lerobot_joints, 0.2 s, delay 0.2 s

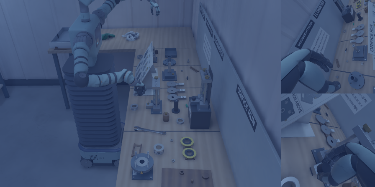R joints 7 72 -26 117 73 -52 22, 389 -325 123, 0 0 -100, 87 49 0, 19, tips 13 22 104, 21 53 105, 5 54 106. L joints 78 92 -60 86 142 -83 -2, 487 388 443, -1 0 -100, -76 64 0, 33, tips 13 -17 104, 20 -62 105, 5 -62 105. Torso joints 359. Base. Camera 518 -1824 1148, -7 82 -56, 100 5 -4
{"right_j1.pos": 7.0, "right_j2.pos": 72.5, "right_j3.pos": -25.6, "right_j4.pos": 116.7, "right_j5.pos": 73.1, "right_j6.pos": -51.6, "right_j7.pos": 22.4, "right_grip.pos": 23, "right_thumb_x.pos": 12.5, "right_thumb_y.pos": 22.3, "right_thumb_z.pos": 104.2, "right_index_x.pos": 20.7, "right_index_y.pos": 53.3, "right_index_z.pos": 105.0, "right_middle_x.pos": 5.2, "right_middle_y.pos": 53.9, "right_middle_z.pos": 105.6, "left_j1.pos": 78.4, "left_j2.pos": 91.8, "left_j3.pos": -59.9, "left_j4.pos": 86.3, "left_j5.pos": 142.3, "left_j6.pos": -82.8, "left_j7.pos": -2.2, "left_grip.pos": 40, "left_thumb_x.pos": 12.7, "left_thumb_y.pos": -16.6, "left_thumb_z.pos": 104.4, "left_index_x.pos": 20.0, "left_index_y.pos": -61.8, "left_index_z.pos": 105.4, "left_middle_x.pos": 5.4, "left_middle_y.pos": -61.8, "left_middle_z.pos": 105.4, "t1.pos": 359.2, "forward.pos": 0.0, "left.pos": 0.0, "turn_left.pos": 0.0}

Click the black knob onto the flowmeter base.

{"right_j1.pos": 6.9, "right_j2.pos": 72.5, "right_j3.pos": -25.6, "right_j4.pos": 116.6, "right_j5.pos": 73.2, "right_j6.pos": -51.4, "right_j7.pos": 22.2, "right_grip.pos": 5, "right_thumb_x.pos": 12.9, "right_thumb_y.pos": 33.6, "right_thumb_z.pos": 101.3, "right_index_x.pos": 19.3, "right_index_y.pos": 48.6, "right_index_z.pos": 103.8, "right_middle_x.pos": 4.7, "right_middle_y.pos": 48.2, "right_middle_z.pos": 103.5, "left_j1.pos": 78.4, "left_j2.pos": 91.8, "left_j3.pos": -59.9, "left_j4.pos": 86.4, "left_j5.pos": 142.2, "left_j6.pos": -82.8, "left_j7.pos": -2.0, "left_grip.pos": 41, "left_thumb_x.pos": 13.2, "left_thumb_y.pos": -15.9, "left_thumb_z.pos": 104.9, "left_index_x.pos": 20.3, "left_index_y.pos": -62.0, "left_index_z.pos": 105.6, "left_middle_x.pos": 5.2, "left_middle_y.pos": -62.3, "left_middle_z.pos": 105.1, "t1.pos": 359.2, "forward.pos": 0.0, "left.pos": 0.2, "turn_left.pos": 0.0}
